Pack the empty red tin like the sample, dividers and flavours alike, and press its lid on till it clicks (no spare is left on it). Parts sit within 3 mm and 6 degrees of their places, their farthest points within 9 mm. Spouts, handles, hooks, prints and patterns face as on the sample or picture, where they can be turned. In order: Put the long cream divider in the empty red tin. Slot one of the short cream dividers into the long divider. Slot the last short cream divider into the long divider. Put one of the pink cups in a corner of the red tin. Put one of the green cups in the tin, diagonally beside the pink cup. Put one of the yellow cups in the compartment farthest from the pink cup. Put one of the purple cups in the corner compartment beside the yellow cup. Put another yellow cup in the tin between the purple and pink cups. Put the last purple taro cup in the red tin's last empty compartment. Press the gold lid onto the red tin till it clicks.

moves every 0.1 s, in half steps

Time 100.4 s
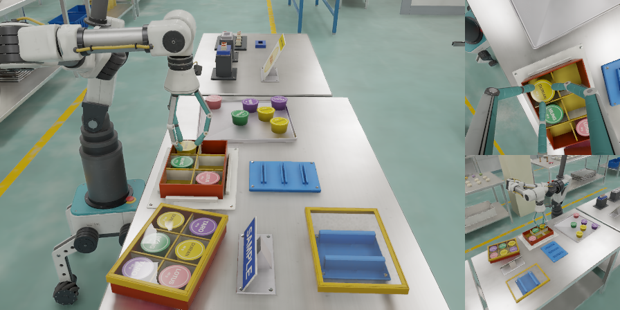C529 R468632503500600500558500419042t500474699i525514699m477513699e379565495

R496506503t500506499i490495498m509495498
Rt500499500i497499499m502499499
Rt500495500i502501500m496502500
Rt500494501m496503501
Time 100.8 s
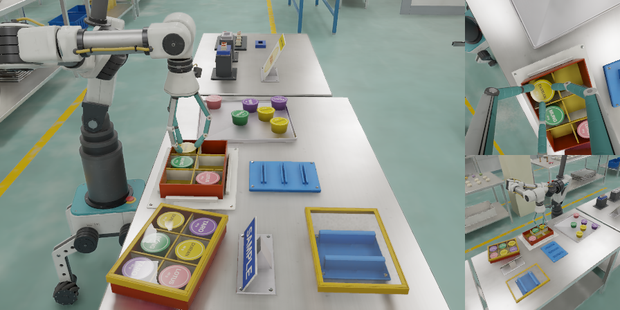C529 R468633503500600500558500419042t500473699i525514699m477513699e379565495

Ri503502501m495503501
Rm498501500
hold
Rt500501500
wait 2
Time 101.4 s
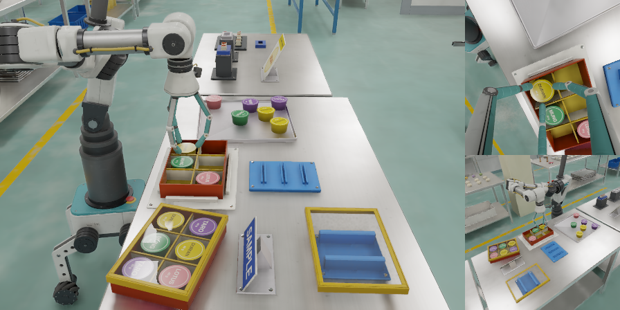C529 R468633503500600500558500419050t500469700i527516700m473516699e379565495

R498486502
R498474502t500497500i502501500m498501500
R504454510m498502500
R508442521500504498500i502501500
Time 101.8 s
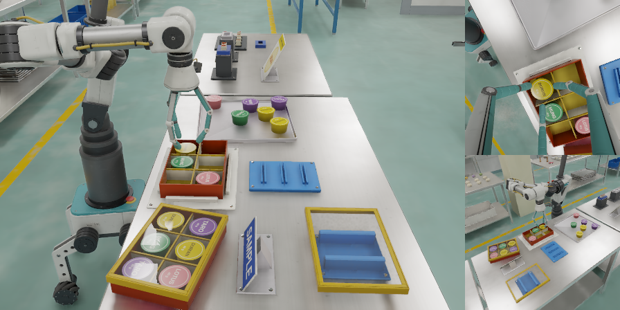C529 R468630503500600500558500419054t500466700i529517700m471516699e379564495

R521444543500514498500
R533460566500524500500
R542478584500534500500
R550490593500542500500
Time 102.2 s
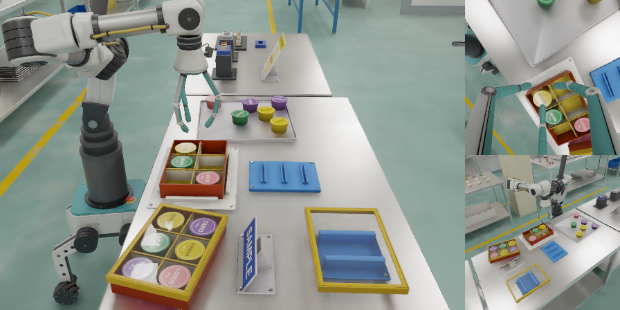C529 R475622514500600500546500411056t500466700i529517700m471517699e387562494

R551494599500546500500
R551496601502546500500e579472509
R551498601502546500500
R551498599502546498500
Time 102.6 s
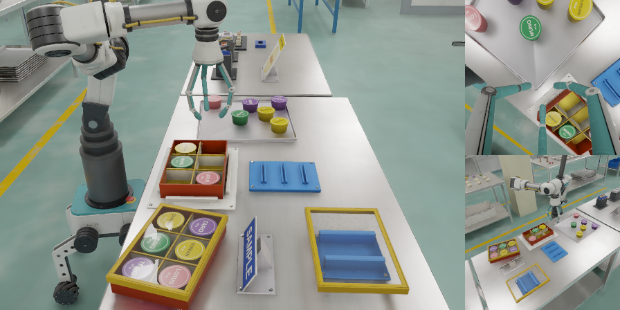C529 R484622531499600500520500402056t500466700i529517700m471517699e400556496

R551496599502548498500
R551498601502548498500
R551496601502548498500
R551498601502546498500
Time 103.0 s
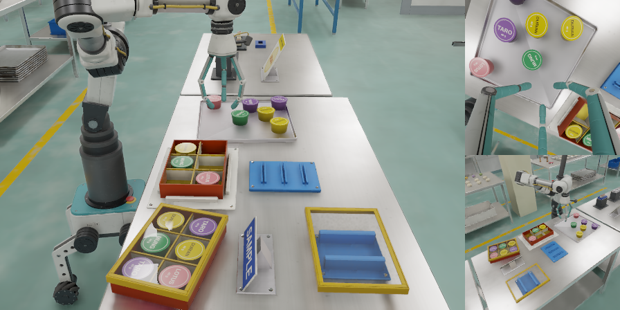C529 R493622548500600499492499400056t500466700i529517700m471517699e413545504

R551496599502546498500e571432572
R551498599502546498500e573440573
R551498599502546498500e579466560
R551498599502546498500e588496542
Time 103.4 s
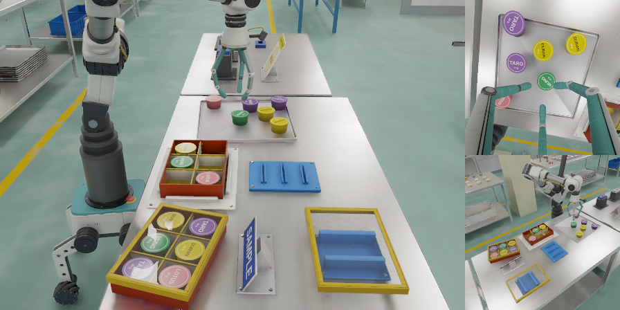C529 R502622564500600499466499406056t500466700i529517700m471517699e426533517

R550500595502542500500e590516532
R547502590502536500500e588522530
R540508581502524500500e580524527
R531516568500514498500e568526521
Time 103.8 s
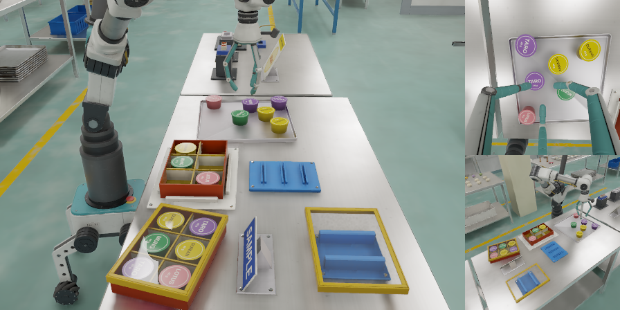C529 R511623579499600500448499415056t500466700i529517700m471517699e440535523

R520520545e550528508
R508520523e532528495
R501514506
R498506500502500500500
